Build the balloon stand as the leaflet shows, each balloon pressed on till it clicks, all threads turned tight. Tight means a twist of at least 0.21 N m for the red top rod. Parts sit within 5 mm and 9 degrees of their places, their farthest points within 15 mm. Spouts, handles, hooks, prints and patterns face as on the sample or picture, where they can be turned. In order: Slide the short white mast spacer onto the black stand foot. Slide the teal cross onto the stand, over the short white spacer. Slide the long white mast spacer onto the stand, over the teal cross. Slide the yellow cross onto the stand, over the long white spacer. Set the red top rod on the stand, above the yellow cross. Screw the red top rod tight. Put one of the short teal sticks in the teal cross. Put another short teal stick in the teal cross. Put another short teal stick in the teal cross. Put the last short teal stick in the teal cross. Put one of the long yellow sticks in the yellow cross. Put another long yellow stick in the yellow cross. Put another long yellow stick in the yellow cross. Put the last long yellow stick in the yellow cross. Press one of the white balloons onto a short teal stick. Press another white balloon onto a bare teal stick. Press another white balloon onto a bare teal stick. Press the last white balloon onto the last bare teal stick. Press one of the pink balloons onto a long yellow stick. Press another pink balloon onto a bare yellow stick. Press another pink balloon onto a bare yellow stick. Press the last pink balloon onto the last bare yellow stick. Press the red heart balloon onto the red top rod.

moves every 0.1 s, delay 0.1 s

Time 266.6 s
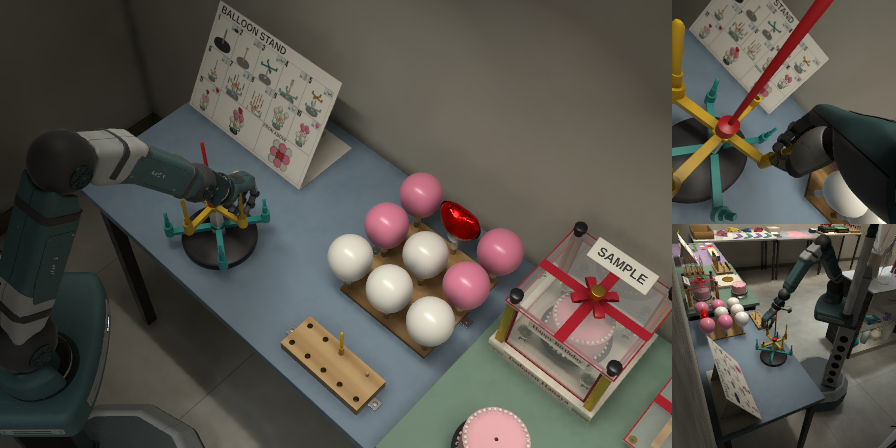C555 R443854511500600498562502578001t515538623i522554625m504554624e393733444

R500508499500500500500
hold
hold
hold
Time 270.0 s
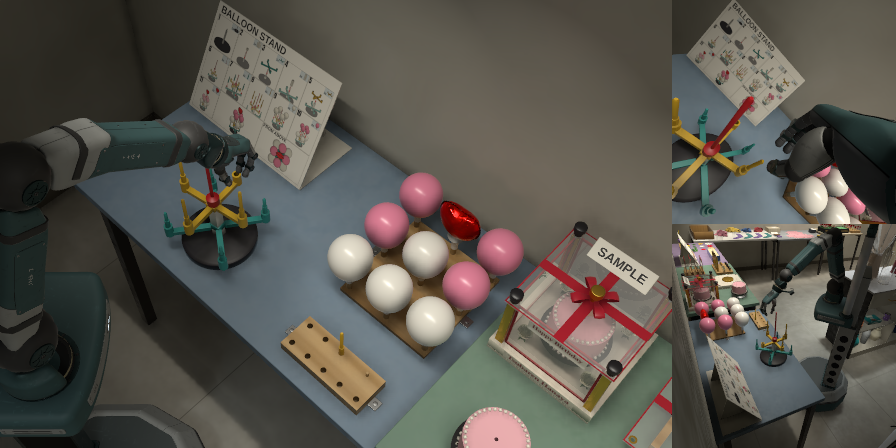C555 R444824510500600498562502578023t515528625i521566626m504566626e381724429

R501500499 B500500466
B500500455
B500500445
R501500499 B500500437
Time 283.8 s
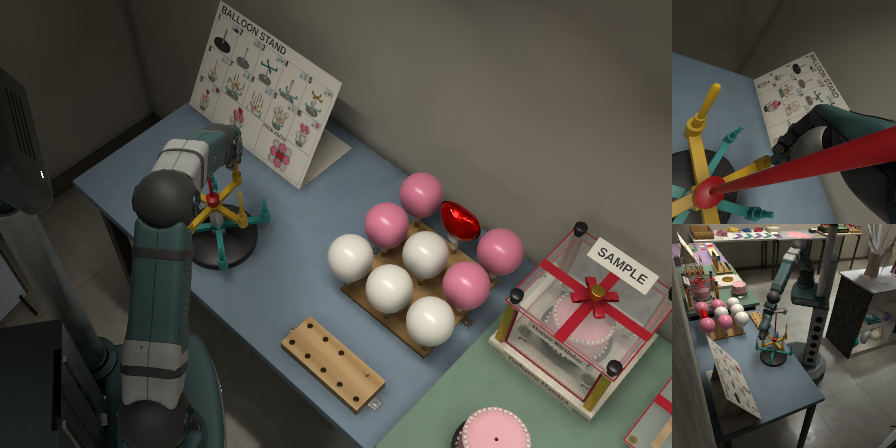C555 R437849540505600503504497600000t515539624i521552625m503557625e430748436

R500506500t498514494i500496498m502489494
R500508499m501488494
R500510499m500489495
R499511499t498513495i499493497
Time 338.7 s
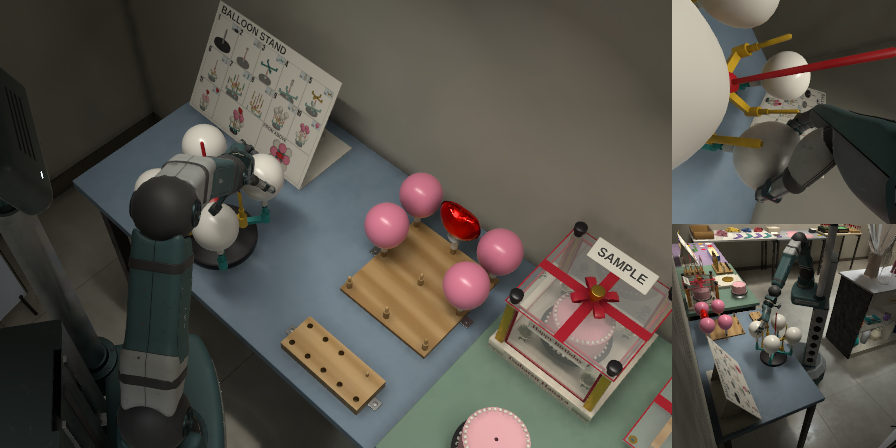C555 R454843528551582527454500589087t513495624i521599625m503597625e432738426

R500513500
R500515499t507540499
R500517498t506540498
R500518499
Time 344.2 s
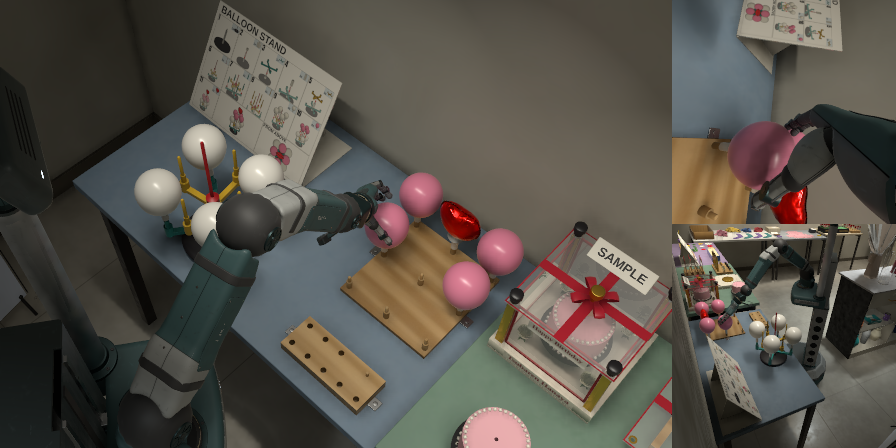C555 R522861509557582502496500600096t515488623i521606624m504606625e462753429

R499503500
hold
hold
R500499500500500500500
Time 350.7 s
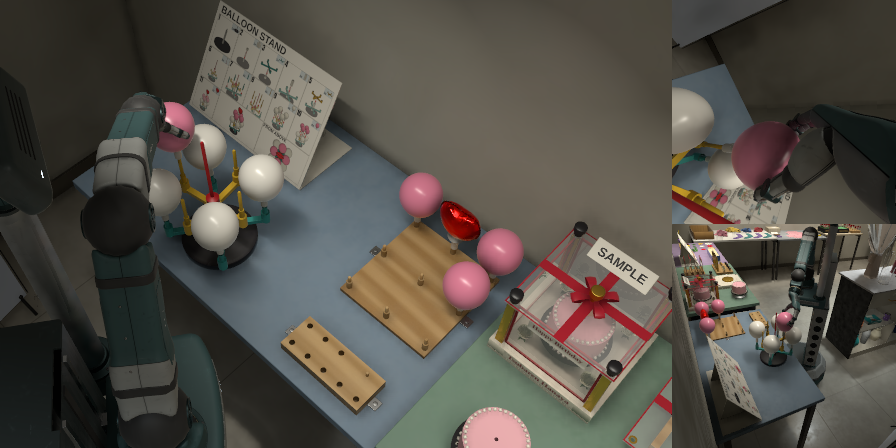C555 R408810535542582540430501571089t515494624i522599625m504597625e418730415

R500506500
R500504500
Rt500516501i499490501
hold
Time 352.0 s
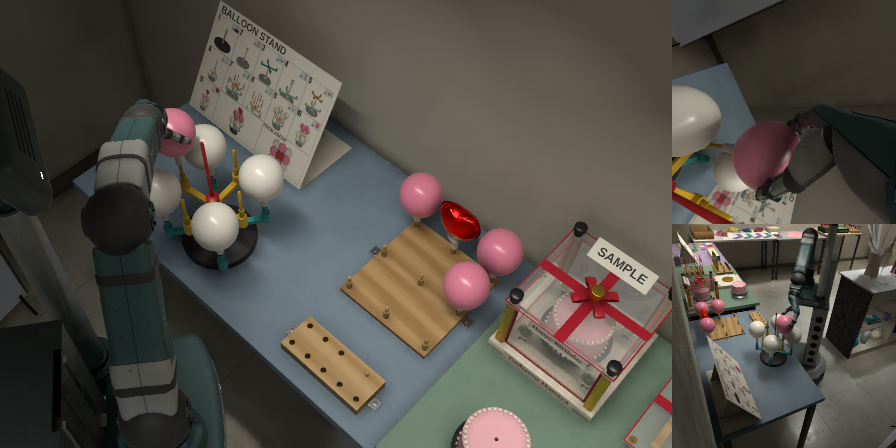C555 R408815535542581541430501571087t512496624i521599625m504597625e418731417

R500513499t506540498
R500515499
R501518500t506540498m501485499
R501519500
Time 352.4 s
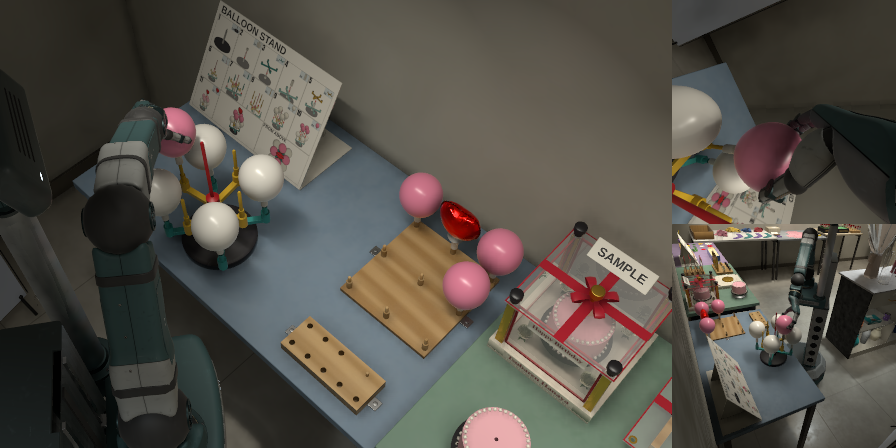C555 R408816535542581542430499571087t508496623i520600625m503598625e418731417

hold
hold
hold
R501512500t508532501i501479502m502488500
R502507500t503512502i500492502m501495501
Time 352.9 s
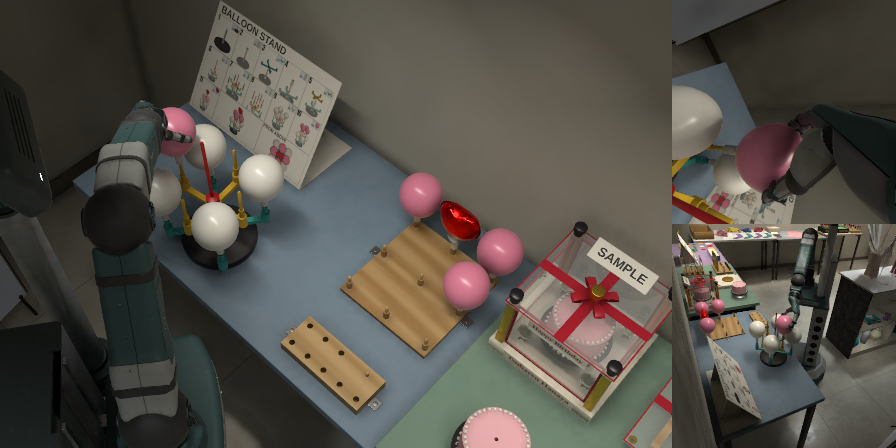C555 R408816535541581542430499571087t506497623i519600625m502598625e418732417

R502502500t500499500i500501500m500501500
R502498500t500497500i500503500m500503500
R502493500t500496500i500504500m500504500
R502488500t504493499i501505499m501507500
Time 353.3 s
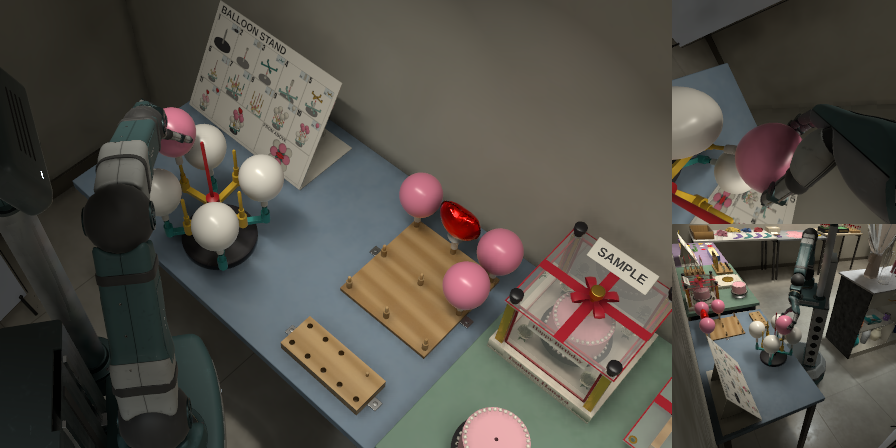C555 R408815535542582540430501571093t506494623i519603625m502601625e418731416

R501483499t506495499i501502499m502505500
R500479500t507497500i501501500
R500480500
R500487499t503500500
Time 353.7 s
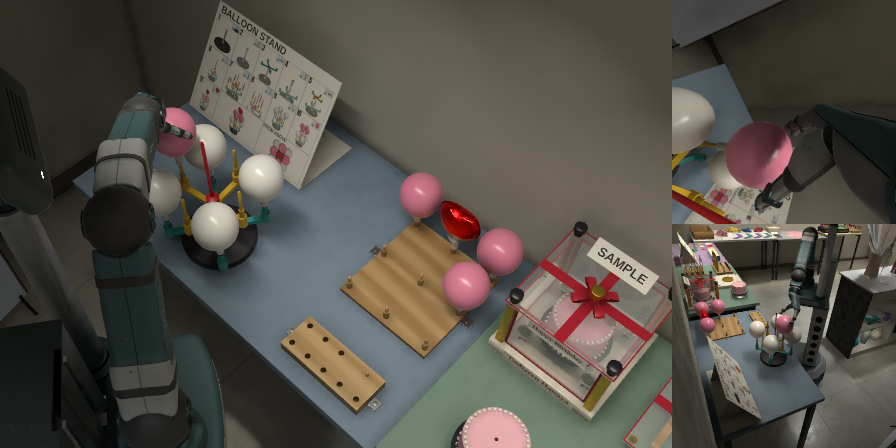C555 R408808535542582540430501571096t512488623i520605624m503606625e419730414

R500494500t502500500i501500500
Ri501500500
hold
hold
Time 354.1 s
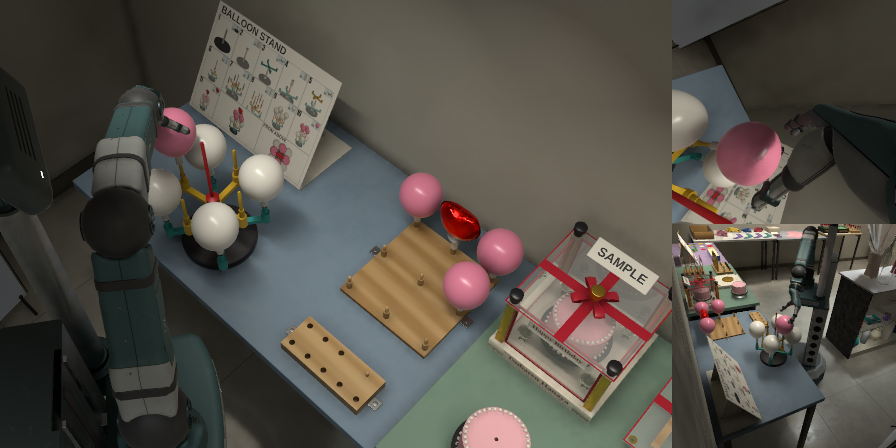C555 R408805535542582540430501571096t515488623i521606624m504606625e419729413

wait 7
R500504500
R501509500
R501516500
R501520500501501501500
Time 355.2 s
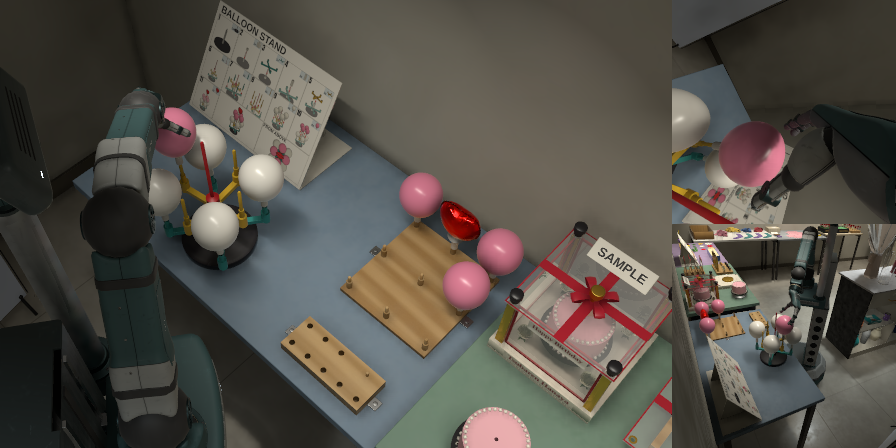C555 R408809535542582540430501571096t515488623i521606624m504606625e418730415

R500518500
R500512500
R500507500
hold
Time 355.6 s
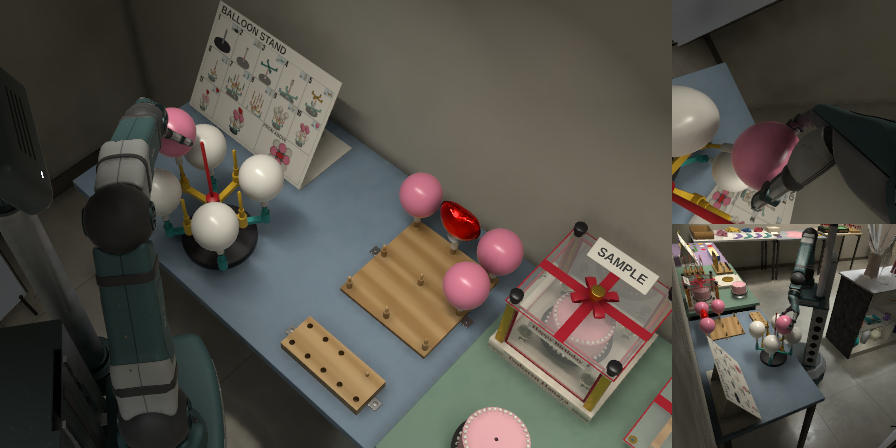C555 R409815535542582540430500572096t515488623i521606624m504606625e418731417

hold
hold
Rt500508501i500494501m501494500
Rt500511501i500491501
Rt500509501m500494500
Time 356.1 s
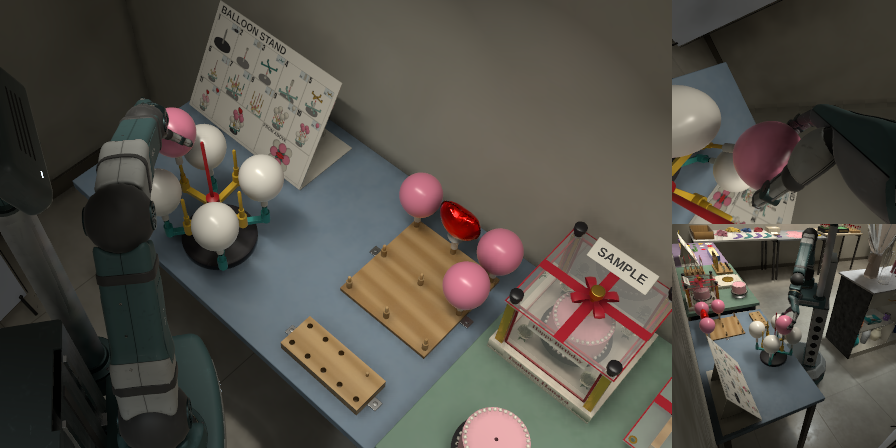C555 R409815535542582540430500572093t515493624i521601625m504602625e418731417

Rt500502501i500499501m500494501
Rm500494501
Rt500505501i500496501m500499500
Rt500510501i500493501
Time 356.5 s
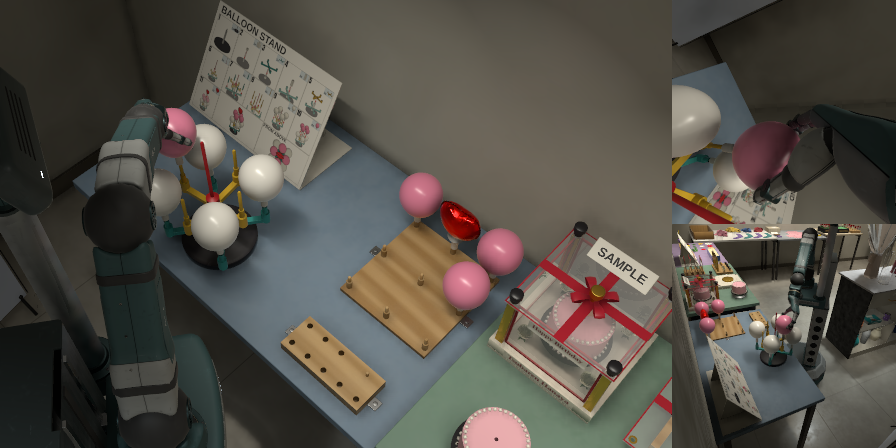C555 R409815535542582540430500572091t515493624i521601626m504598625e418731417

Rt500515502i500492501m500499500
Rt501516501i499491501m500496500
Rt501515502
Ri499490502
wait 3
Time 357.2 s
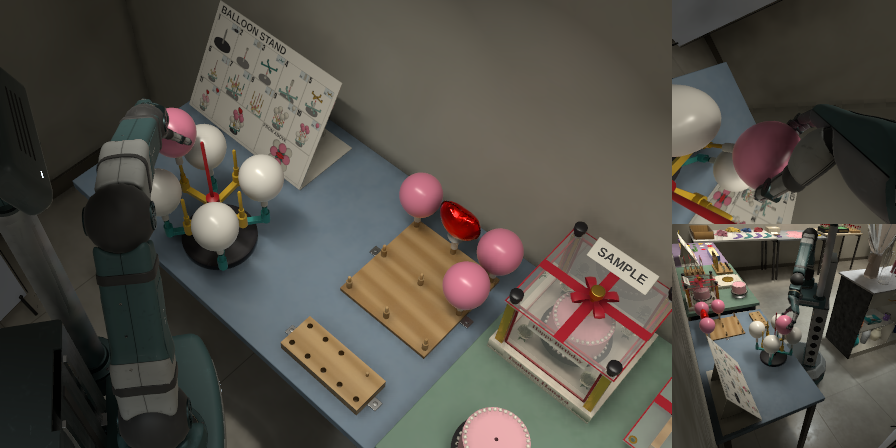C555 R409815535542582540430500572089t515495624i521601625m504599625e418731417

R500500499
R500500498
R500500498
R500500498
hold
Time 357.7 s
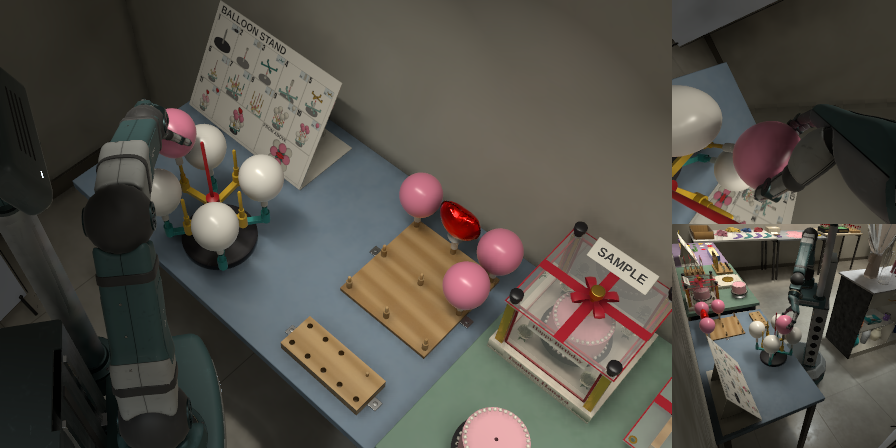C555 R409815534542582540430500572089t515495624i521601625m504599625e418731416

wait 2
R501499500t500507501i500495501m500498500
R501498500t500501500i500500501m500500501
Rt500498500i500502500m500502500
R500497500t500496500i500503499m500504500
R500494499t500492499i500504499m500507500
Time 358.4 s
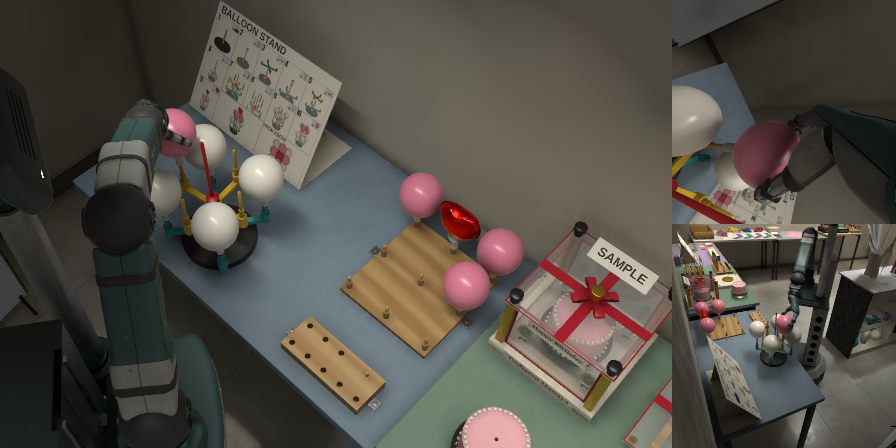C555 R409814534542582540430500572093t515493624i521603625m504600625e418731416

R500489499t500494498
R501483500t500497499m500503500
R500478500i500502499
R500481500
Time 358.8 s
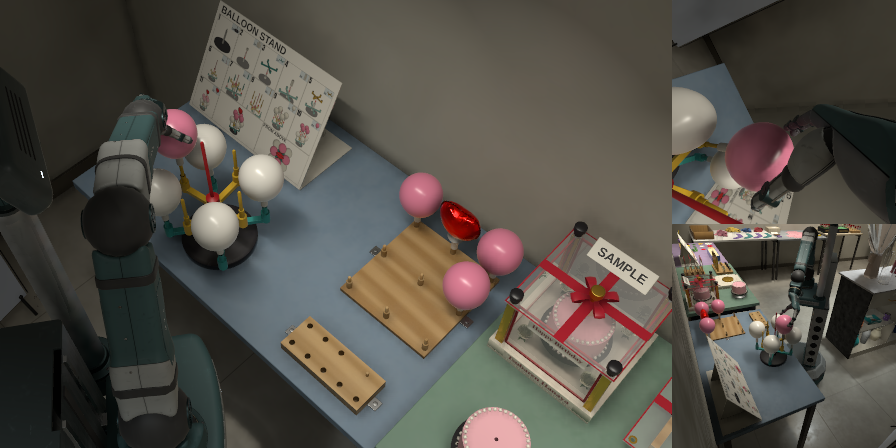C555 R409809534542582540430500572096t515487623i521605625m504607625e419729413

R500487500
R501494500i500503499
hold
hold
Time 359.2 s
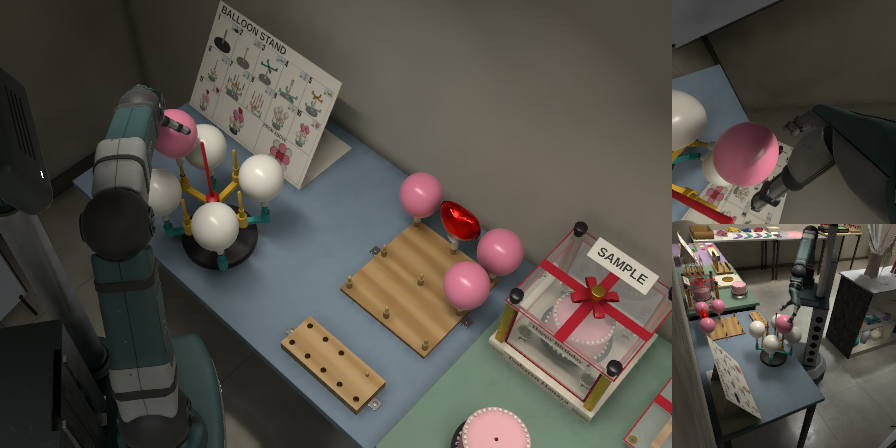C555 R409804534542582540430500572096t515487623i521603625m504607625e419729412

hold
hold
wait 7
R500493499
R501486499
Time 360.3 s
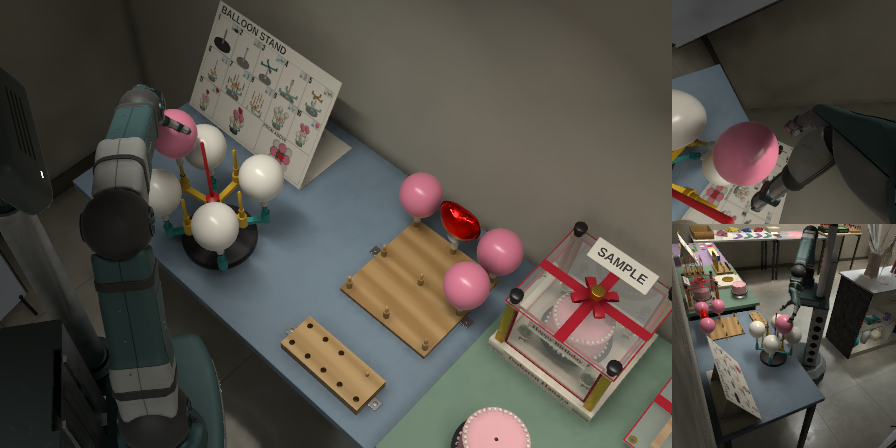C555 R409804534542582540430500572096t515487623i521604625m504607625e419729412

R507482500500501500500
R514482500500503500500
R525487500500505500500
R536494499500506500500
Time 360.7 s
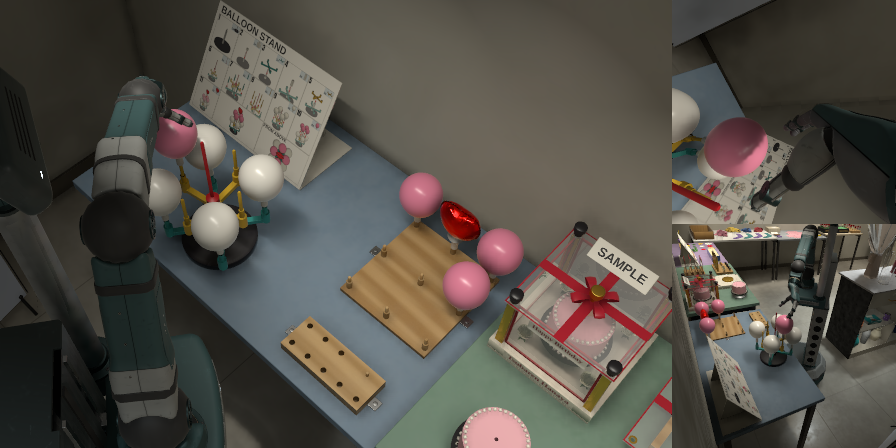C555 R413797534543582539432500574096t515487623i521604625m504607625e420727410

R545504499500508500500
R551512499500509500500
R553517499500510500500
R553519499500509500500
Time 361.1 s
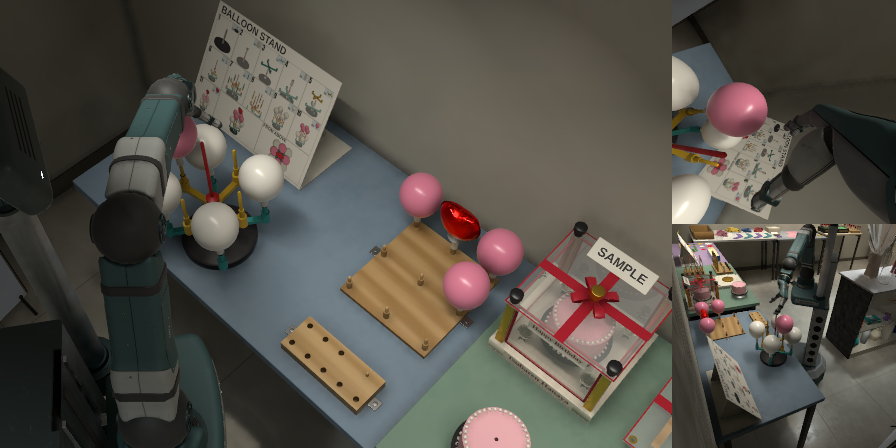C555 R432799534547582533442500581096t515487623i521604625m504607625e425728411

R553519499500509500500
R553519499500509500500
R553519499500509500500
R554519498500509500500
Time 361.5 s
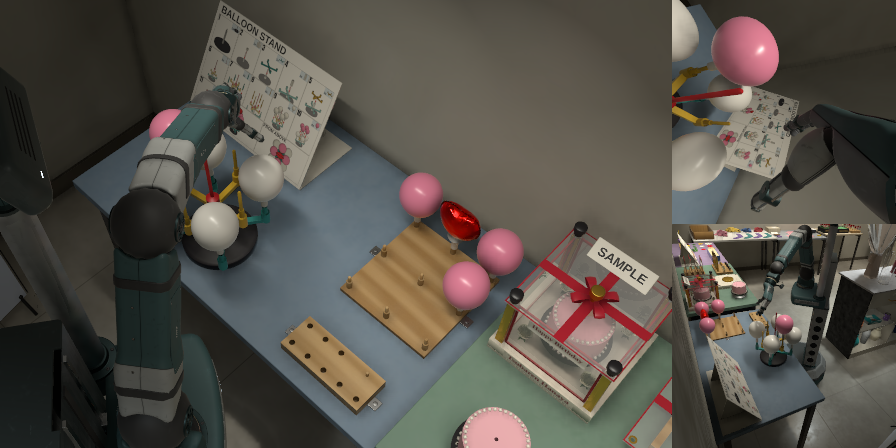C555 R454808533551582526454500589096t515487623i521604625m504607625e431730415

R553519498500509500500
R553519498500509499500
R553519499501508499500
R553519499501508499500
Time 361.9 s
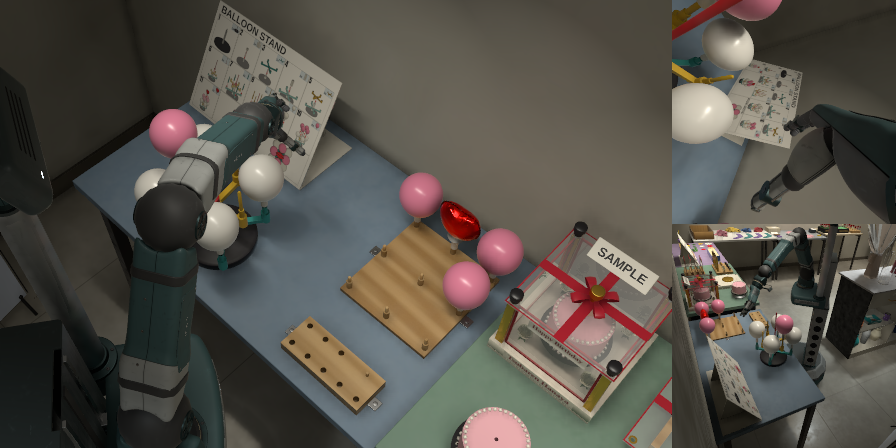C555 R477816533554582520466500594096t515487623i521604625m504607625e439735420

R553519498500508500500
R553519498500508500500
R552519498500508500500
R552519498500508500500
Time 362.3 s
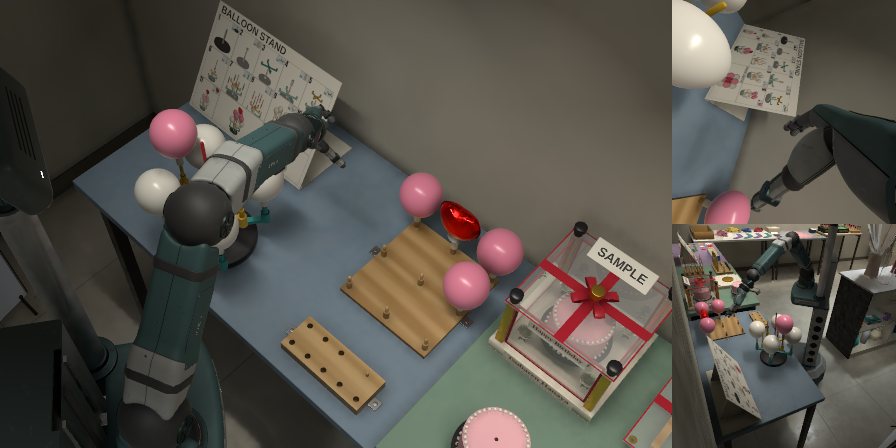C555 R499824532556582513477500597096t515487623i521604625m504607625e448742426

R553519498500507500500
R553519498501507499500
R551521499501507499500
R549524499500506500500
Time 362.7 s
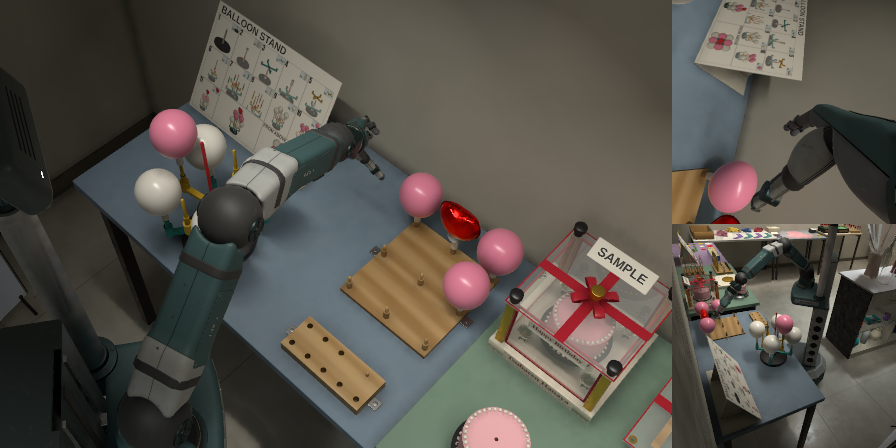C555 R521833531557582507489500599096t515487623i521604625m504607625e458752431

R545528498500506500500
R540532498501505499500
R529534499501503499500
R517535499500502500500
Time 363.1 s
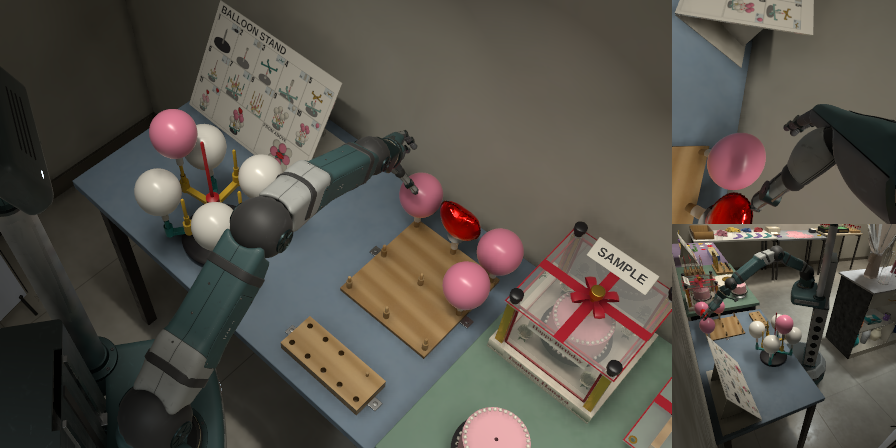C555 R540846531557582502497500600096t515487623i521604625m504607625e468766435

R507532499
R502527499
R500521500
R500516500
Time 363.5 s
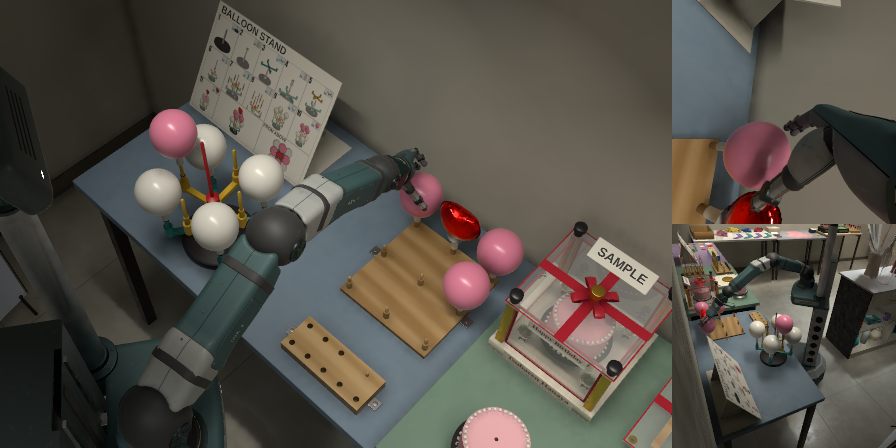C555 R543859530557582501498500600096t515487623i521604625m504607625e470774438

R500509500
hold
hold
hold
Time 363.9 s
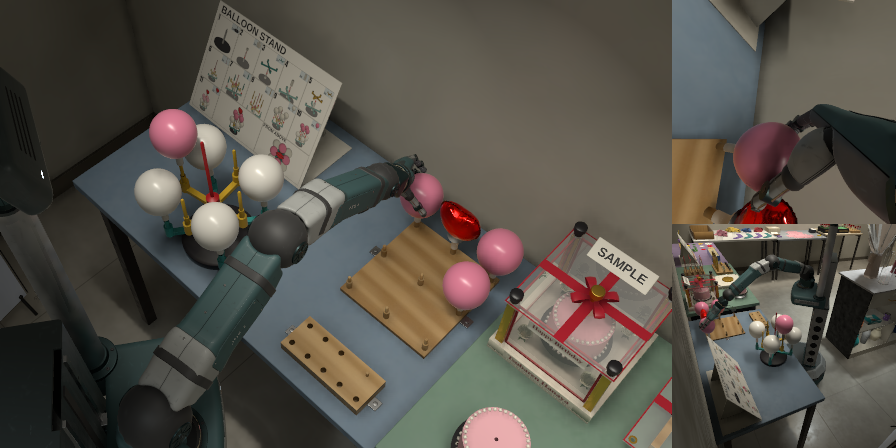C555 R543862530557582501498500600096t515487623i521604625m504607625e471775438

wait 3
Rt500511502i500495501m500495500
R501499500500500499500i500495501
Ri500497500m500495500
Rt500502501i500504499m500495500
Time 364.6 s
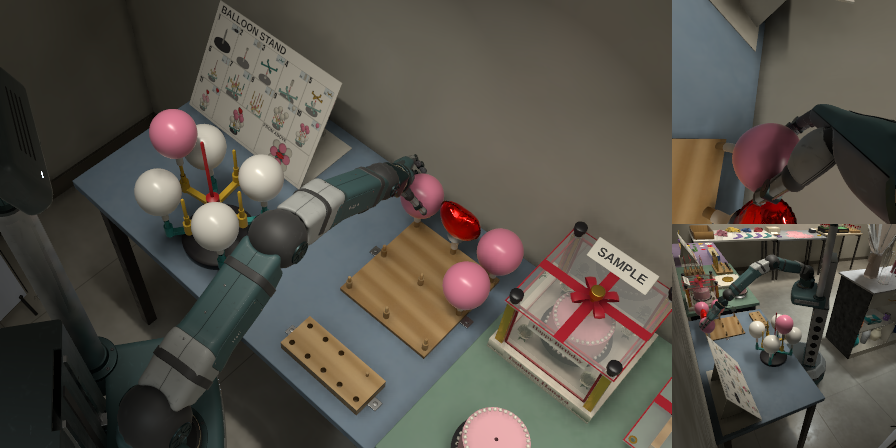C555 R543862531558582501498500600093t515492624i521600626m504602625e471775438

R500500500500500500500m500495500
Rm500495500
Rm501500500
Rt500506501i500498501m500499500
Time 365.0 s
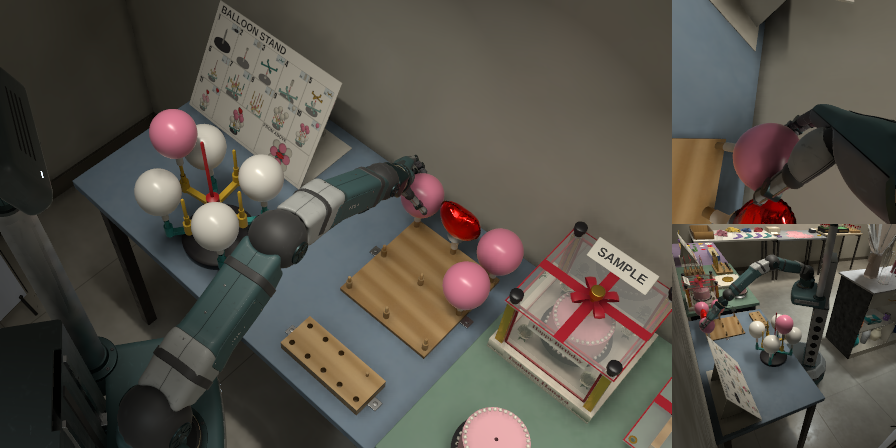C555 R543862531558582501498500600093t515492624i521604625m504598625e471775438

Rt500511502i500494502m500498500
Rt501513502i500493502m500495500
hold
Ri500495501m500494500
Ri500494501
Rt501511501
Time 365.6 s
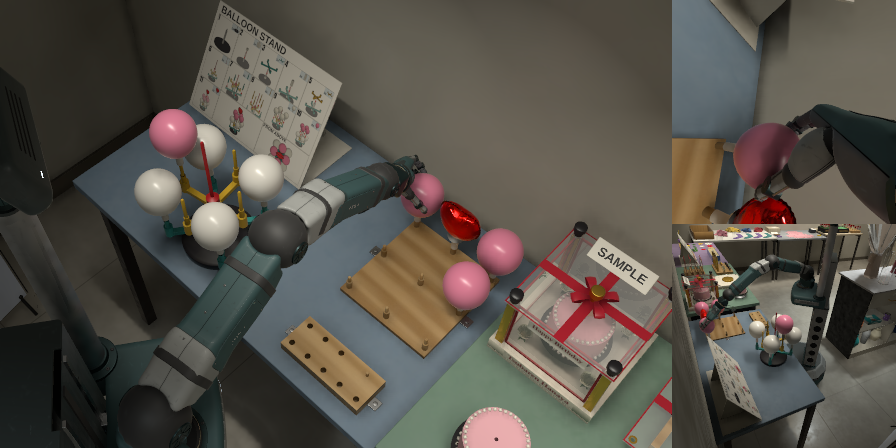C555 R543862531558582501498500600087t515496625i521599626m504597625e471775438

Rm500494500
hold
hold
R500493500
R500486500t500511501i500495501m500494500
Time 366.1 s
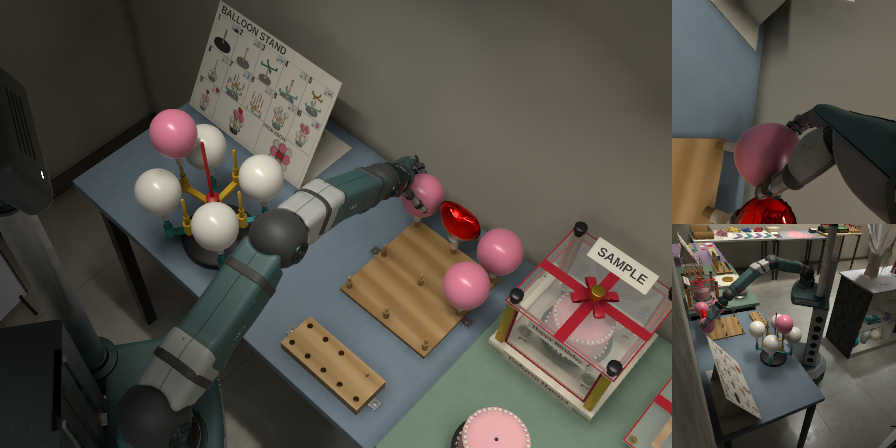C555 R543862530558582501498500600085t515498625i521599626m504596625e470775438

R499478499
R497472499
R490468496500499500500
R481467491
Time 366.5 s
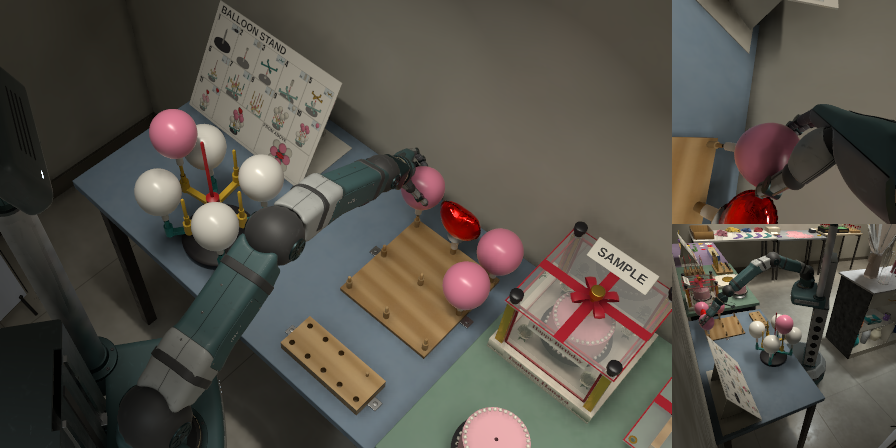C555 R542852530558582502497500600083t515499625i521598626m504596625e468767435

R471468485500498500500
R462470482500497500500
R456475480500496500500i500494501m500494500
R454480478499495500500
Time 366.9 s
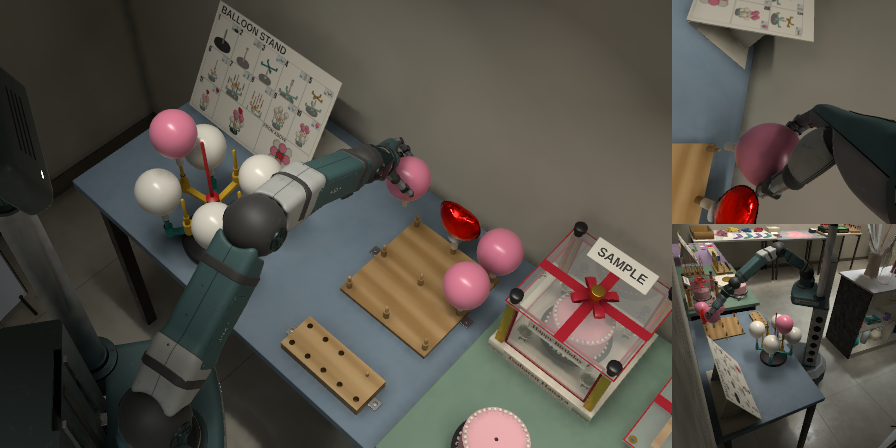C555 R528838524558581504493499600083t515499625i521598626m504596625e459749427

R453483477499495500500
R452484477499495500500
R451484478499494500500
R452483479499494500500
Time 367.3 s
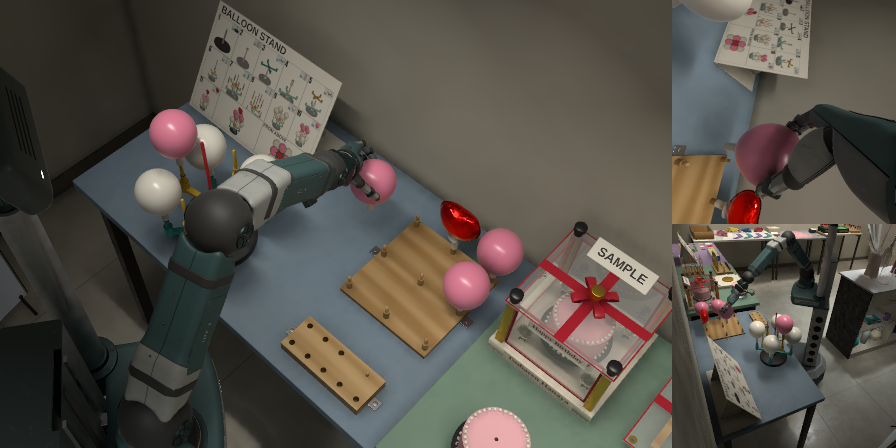C555 R508831514558581509486500599082t515499625i521597626m504595625e447735417

R451483480499494501500
R450483481499493501500
R450482484499492500500
R450482486499492500500
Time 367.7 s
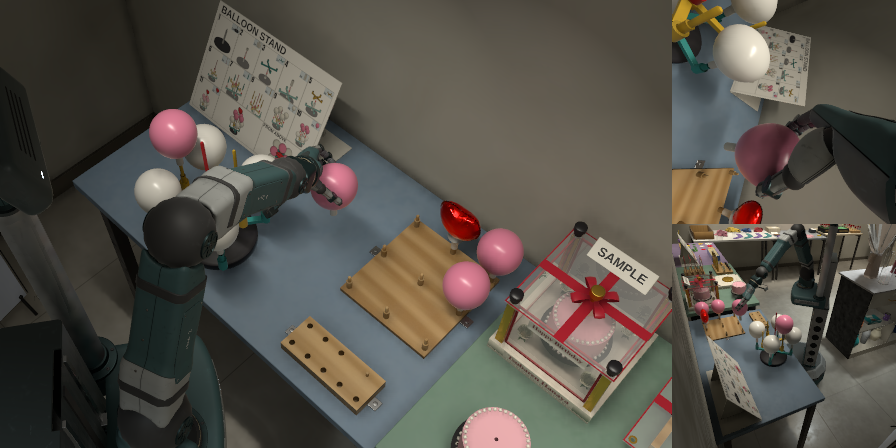C555 R487823506557581514476501597082t515499625i521597626m504595625e437726404

R449481489499491500500
R448480491499490500500
R447480493500490500500
R447480496500490501500
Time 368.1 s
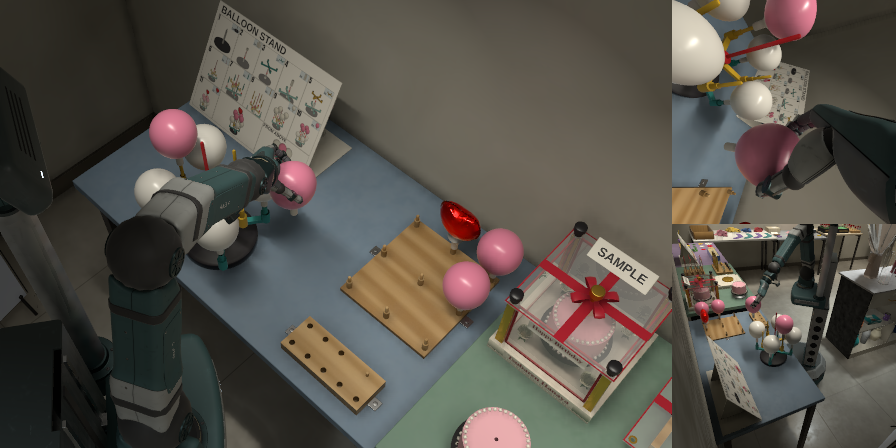C555 R466815501555581521463501593082t515499625i521597626m504595625e429722392

R447480499499489501500
R447479501499488500500
R447478503500488500500
R447478505500488500500
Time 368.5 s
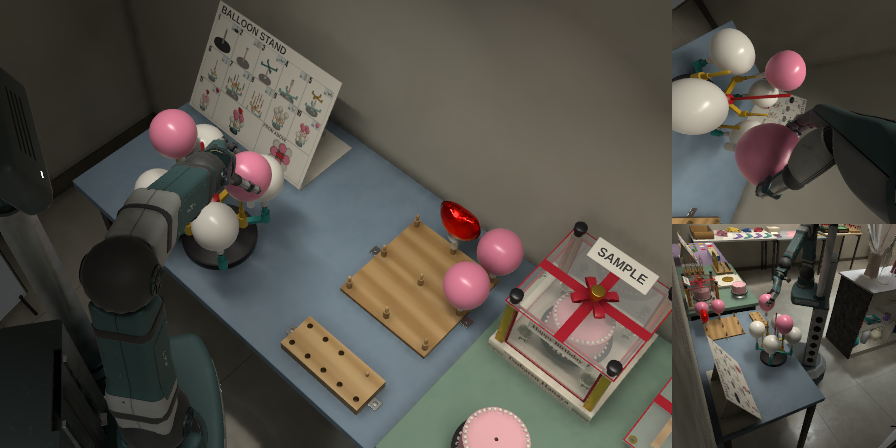C555 R444806501551581529448502585082t515499625i521597626m504595625e425720384

R447481507500488500500
R447485508499488500500
R453493507499490500500
R462501506500492500500
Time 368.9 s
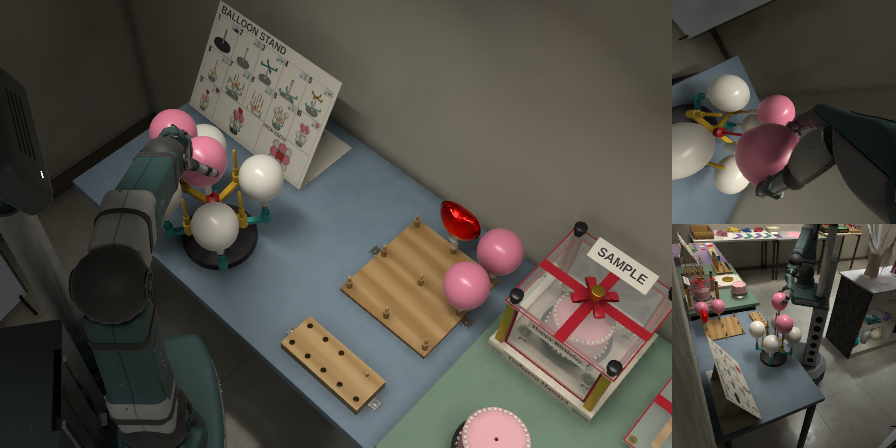C555 R423799504546580537434503575081t515499625i521597626m504595625e423720383

R474512504500495500500
R483519502500497500500
R490520501
R496516500
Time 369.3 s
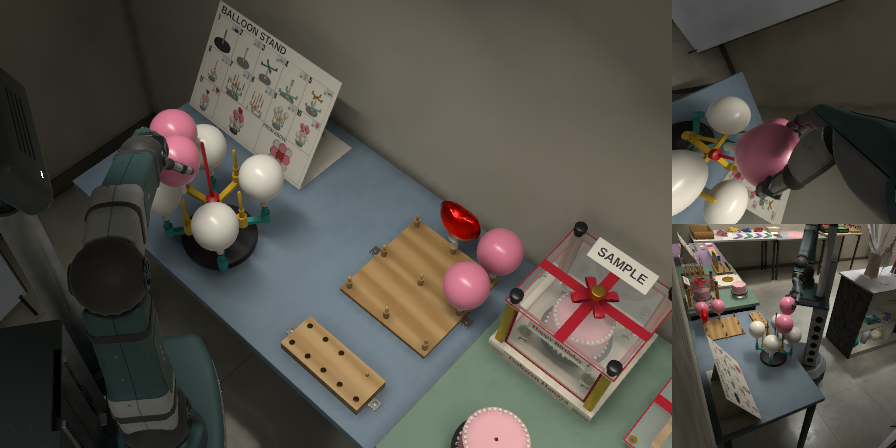C555 R414805505544581540429503571082t515499625i521597626m504595625e422720388

R499509500500500500500
hold
R499500499
hold
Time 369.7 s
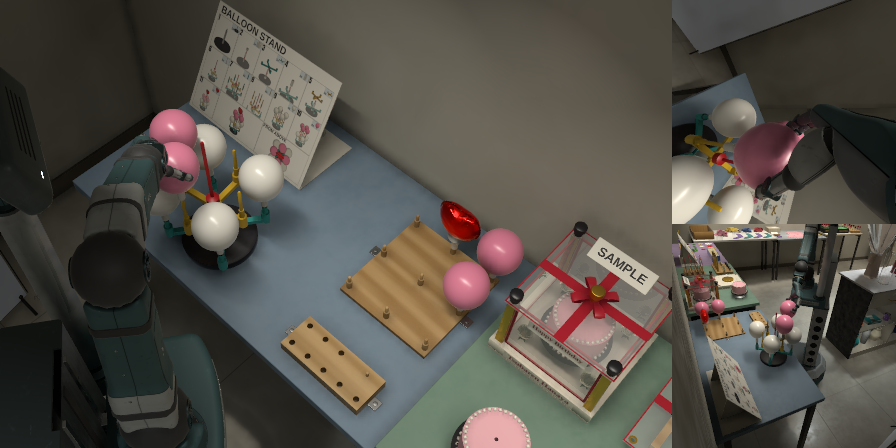C555 R413808505543581540429503570085t515497625i521598626m504596625e422721389

hold
Rt500513501i500495501
R500500500
R500502501
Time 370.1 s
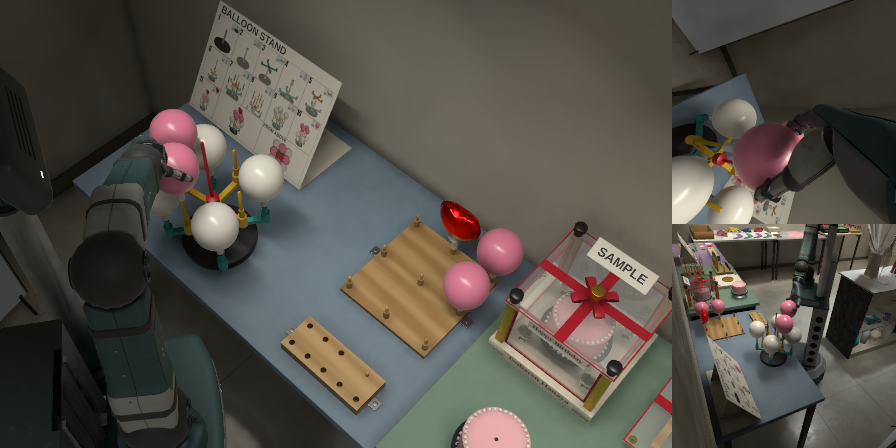C555 R413808505543581540429503570088t515495624i521599626m504597625e422721389

R501504501
R501505501
R500505500
R500505500
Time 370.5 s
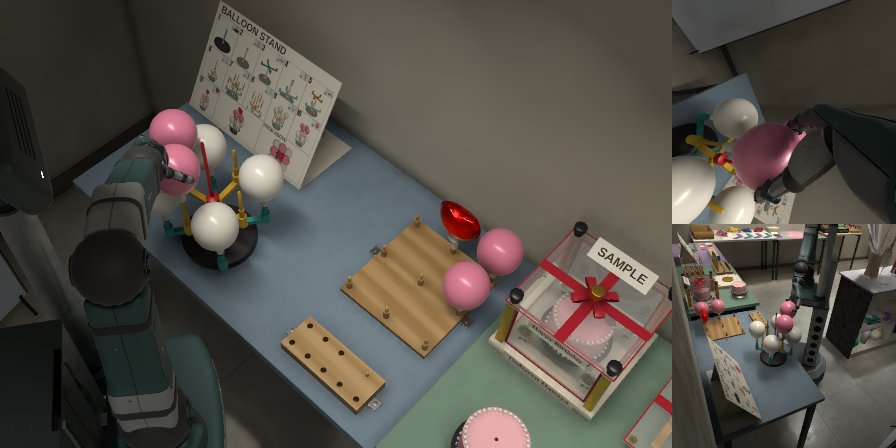C555 R413810506543581540429503571089t515494624i521600626m504597625e422721390

R500506500
R500506499
R500505499
R500503500
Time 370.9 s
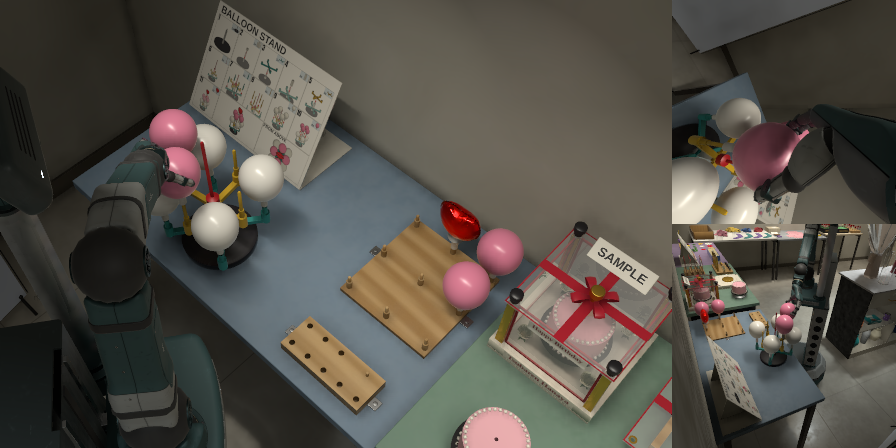C555 R413812505543581540429503571089t515494624i521600626m504597625e421721391

hold
R500500500
hold
Rt500519502i500492502m500492501
R500503500t500530501i500485502m500488500
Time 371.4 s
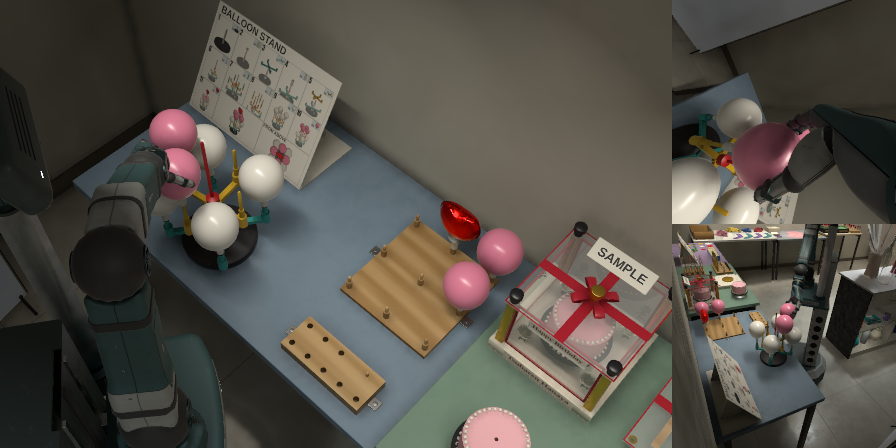C555 R413813506543581540429503570089t515494624i521600626m504597625e421721391

R500505500t501540499i500478503m500484500
R500507500i500478502
R500507500i500478502
R500508499m500483499
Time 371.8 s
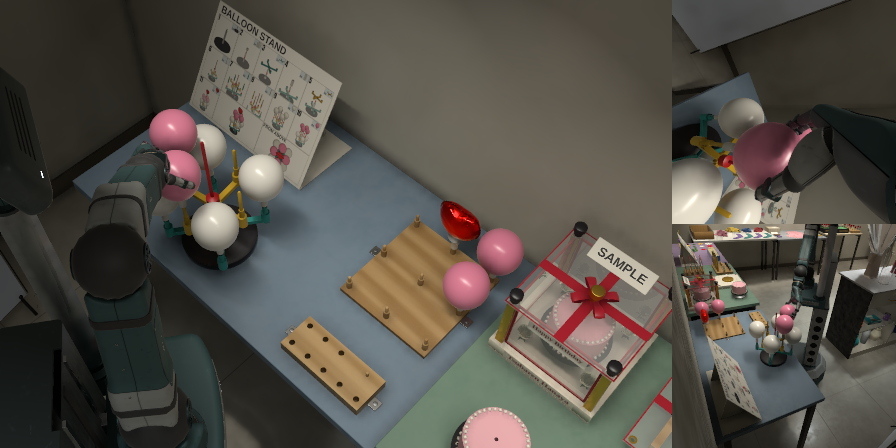C555 R413815506543580541429502571088t513496624i521600626m504598625e421721393

R500510499
R501512499
R501514499t507539499
R501517499t506539498i500476502m502484499
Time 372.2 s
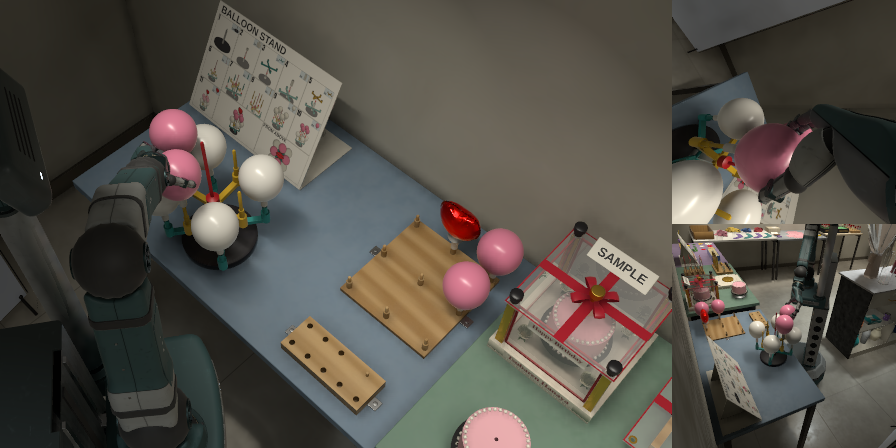C555 R413815506543580542429501571088t509496624i520600625m502598625e421722393

R501518499
R501517500
hold
hold
